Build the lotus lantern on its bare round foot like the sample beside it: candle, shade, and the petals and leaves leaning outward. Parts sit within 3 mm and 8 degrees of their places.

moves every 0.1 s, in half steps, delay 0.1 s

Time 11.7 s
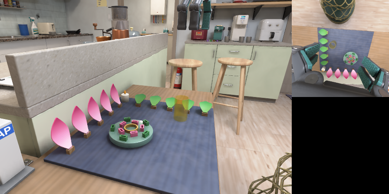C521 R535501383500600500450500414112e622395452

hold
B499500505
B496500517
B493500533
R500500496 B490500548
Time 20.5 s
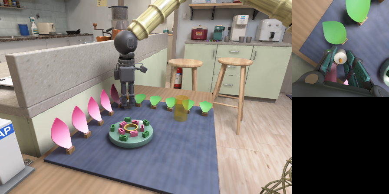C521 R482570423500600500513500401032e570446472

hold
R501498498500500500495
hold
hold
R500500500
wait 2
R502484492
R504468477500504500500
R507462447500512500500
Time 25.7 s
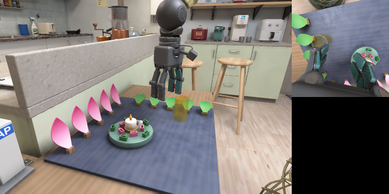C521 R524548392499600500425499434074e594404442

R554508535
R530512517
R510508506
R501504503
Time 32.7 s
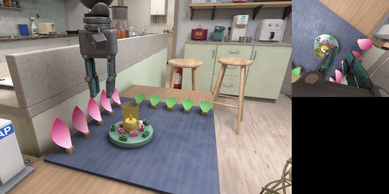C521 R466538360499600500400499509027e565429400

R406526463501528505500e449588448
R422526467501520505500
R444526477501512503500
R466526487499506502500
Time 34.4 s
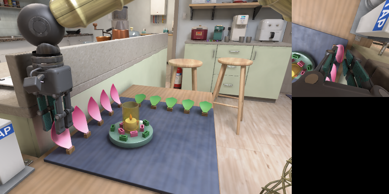C521 R445558351496600500405496530027e551455389

hold
hold
R502498501500500500482
hold
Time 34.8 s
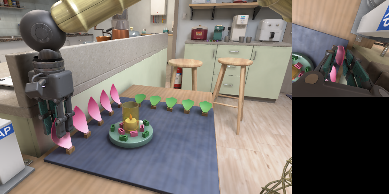C521 R445559351496600500405496530027e551455389

hold
hold
R500498500500500500497
hold
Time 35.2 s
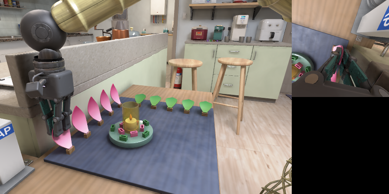C521 R445559351496600500405496530008e551455389

hold
hold
R498486499
R500472500
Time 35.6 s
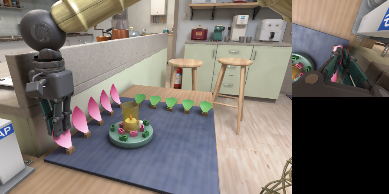C521 R445559351497600500405497530006e551455389

R509464496501494503500
R524466491502484501500
R545474482500462500500e520452518
R558480475500440500500e522448531
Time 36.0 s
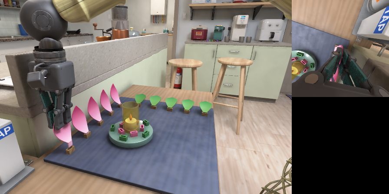C521 R449552350496600501402496520006e555447391

R564482477501422498500
R568486477500410496500
R567488483500404496500
R564488493501404498500e510472559
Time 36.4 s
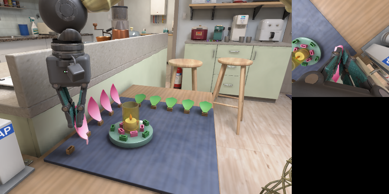C521 R463549345498600499408497461005e559437399

R562488501501406498500e508478567
R561488510502404497500e509482569
R563488520502404497500e510484572
R561488526502406497500e512486576
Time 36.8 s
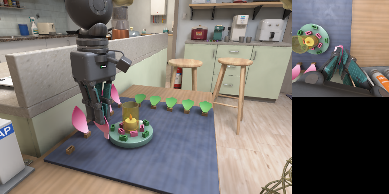C521 R477547346499600499458499409005e562432414

R562490533501412498500e514488577
R563492536501420498500e515490578
R555498533501440498500e514492563
R544506527501462498500e511494545
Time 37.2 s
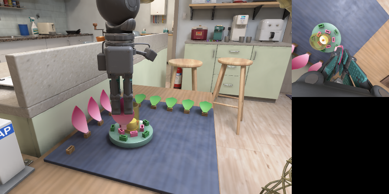C521 R490545353499600500519500402005e565429430

R526518515501482498500e503502523
R510524506e495508504
R502520501e494508499
hold
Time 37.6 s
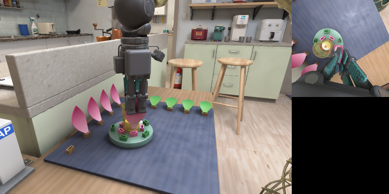C521 R495549356500600500531500405005e565430432

R500500500
hold
hold
hold
R497502501
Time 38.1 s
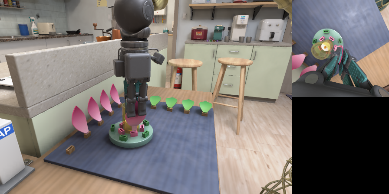C521 R495549356500600500531500405005e565430432

R497506501502502501500
R497510501
R500512500
R500516500
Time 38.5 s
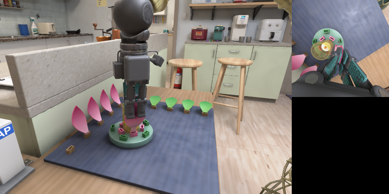C521 R494551356500600501530501405005e564431431

R500518500
R501512498
R501506498
R500502500
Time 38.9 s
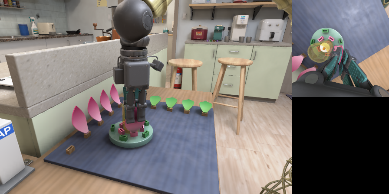C521 R494553356500600501530501405005e563432430

hold
hold
R500502500500500500521
hold
hold
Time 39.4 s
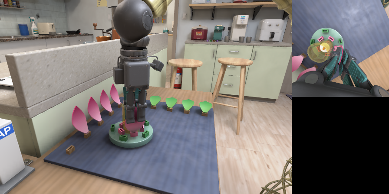C521 R494554356500600501530501405012e563432430

hold
R500488500
R500468500
R497446501500510500500e517480510
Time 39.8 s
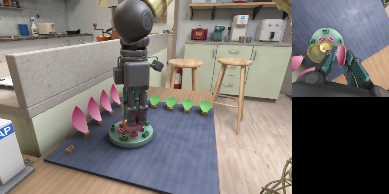C521 R494552356500600501530501405027e564430431

R495430501498526499500
R480434507498548499500
R458448513500572500500
R443472516500588500500e504486461
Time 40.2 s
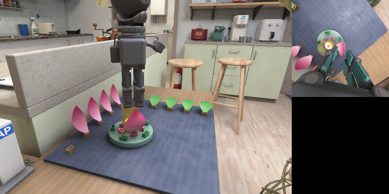C521 R491538357500600500504500400027e569424428

R436494519497594501500e495500460
R438510520497594501500e492506454
R441512519499594502500e490506448
R442512517501594503500e489508447
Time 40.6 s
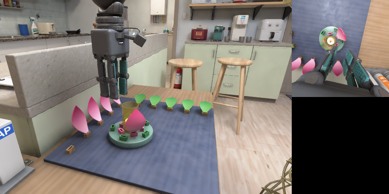C521 R477538361500600498438499422027e567425418

R441512519500594504500e487514446
R440514521500592504500e485520445
R437514522501590503500e481528445
R436516519501582503500e478534450
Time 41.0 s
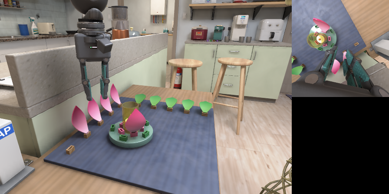C521 R464540366498600499402498481027e564430407

R439518518501570503500e475540458
R452520516501550503500e476538473
R466522511501528503500
R481518505501512503500
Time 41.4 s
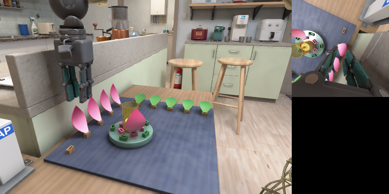C521 R452544369497600501404497527027e558438401

R494510503
hold
hold
hold
